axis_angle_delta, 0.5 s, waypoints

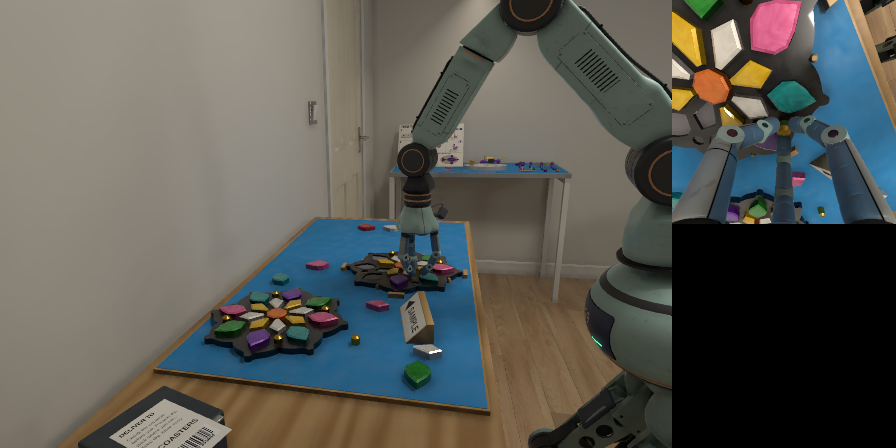R 409 -79 57, -1 0 -100, -39 92 0, 13, tips 0 -14 147, 12 7 147, -12 7 147. Base. Camera 349 897 433, 24 -93 -26, -97 -24 -3

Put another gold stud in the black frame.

position: 0.2 0.2 -0.8; rotation: -0.82 0.56 0.12 0.2; gripper: 0.0; thumb: 0.0 0.2 0.0; index: -0.3 -0.2 -0.2; middle: 0.3 -0.2 -0.1
